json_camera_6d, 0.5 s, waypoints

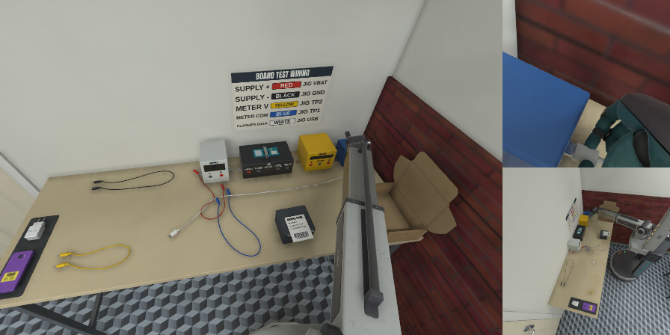R 496 -14 1143, -17 46 87, 98 1 19, 0, tips 15 35 104, 19 59 104, 7 33 70, -8 29 64, -17 31 57. Base. Head 0 46. Camera 849, 0 -69 -72
{"arm": {"position": [0.496, -0.014, 1.143], "rotation": [-0.082, -0.888, 0.453, 0.982, 0.006, 0.189], "gripper": 0.000, "thumb": [0.015, 0.035, 0.104], "index": [0.019, 0.059, 0.104], "middle": [0.007, 0.033, 0.070], "ring": [-0.008, 0.029, 0.064], "little": [-0.017, 0.031, 0.057]}, "base": [0.000, 0.000, 0.000], "head": [0.000, 0.804]}

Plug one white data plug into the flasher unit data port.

{"arm": {"position": [0.493, -0.018, 1.147], "rotation": [-0.083, -0.887, 0.453, 0.982, 0.005, 0.189], "gripper": 0.000, "thumb": [0.019, 0.055, 0.090], "index": [0.023, 0.039, 0.088], "middle": [0.007, 0.033, 0.069], "ring": [-0.008, 0.029, 0.063], "little": [-0.016, 0.030, 0.058]}, "base": [0.000, 0.000, 0.000], "head": [-0.002, 0.804]}
